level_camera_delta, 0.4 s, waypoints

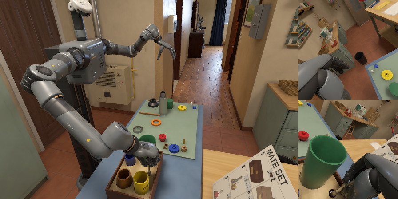R -24 534 469, -1 100 5, 97 -1 23, 6, tips 17 36 123, 25 60 124, 6 57 124, -14 43 56. L 116 287 1219, 0 100 0, -99 0 11, 96, tips 17 13 122, 29 -106 123, 6 -107 125, -18 -107 121. Base. Camera 663, -2 46 89, 100 4 0

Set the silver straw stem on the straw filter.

R497503501499549503494t502516494i499491497m500492496r500499500 L499500500 B500500500
